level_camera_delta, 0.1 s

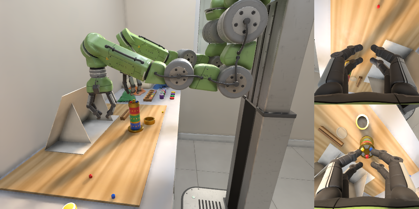R -130 231 842, 5 100 3, 59 0 -81, 20, tips 18 -18 146, 18 18 146, -18 18 147, -18 -18 146. L -218 261 622, 0 100 0, -99 0 -14, 18, tips 18 17 147, 18 -17 146, -18 -17 146, -18 17 146. Base. Camera 1260, -1 34 94, 100 2 0

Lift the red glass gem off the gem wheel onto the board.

R502501501507500490501t500500500i500500500m500500500r500501500 L500500500t500500500i500500501m500500500r500499500 B500500500
